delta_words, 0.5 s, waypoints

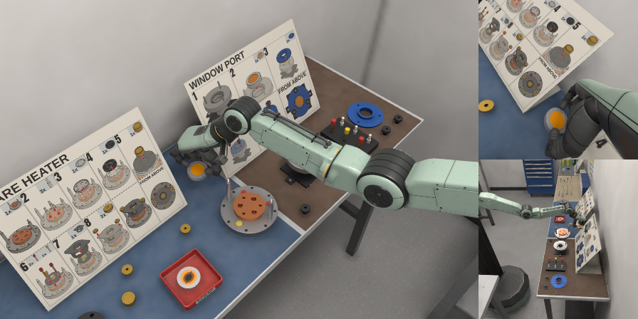R -116 944 771, 0 100 0, -92 0 39, 29, tips 21 23 131, 22 89 132, 8 53 78, -13 51 69. Camera 1899, 0 76 65, 100 0 0

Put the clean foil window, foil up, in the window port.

R up 36 tipaway 0 close 15t500505499i501495499m500501498r500501498
